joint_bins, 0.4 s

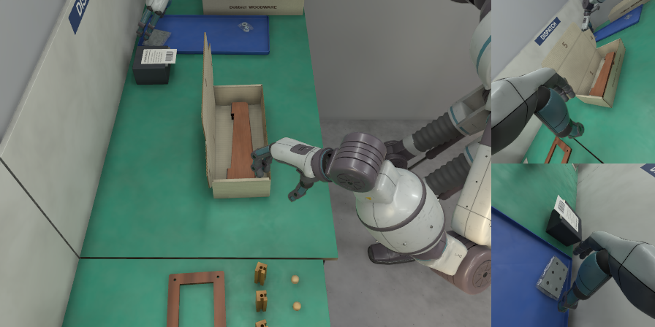R joints 95 30 -46 30 91 -63 -97, 1019 -412 875, 40 -9 -91, 30 95 3, 117, tips 21 -11 153, 30 127 154, 6 127 155. L joints 38 38 18 126 65 -92 -25, 601 371 1006, 25 0 -97, -71 68 -18, 69, tips 21 -13 153, 30 -103 155, 6 -103 154. Torso joints 442. Base. Camera 673 900 1790, 0 -59 -80, -100 0 0

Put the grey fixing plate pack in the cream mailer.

127 126 129 123 128 129 123 251 128 128 128 128 128 128 128 128 128 128 128 128 128 128 128 128 148 128 128 128 128 128 128 128 128 128 128 128 128 128
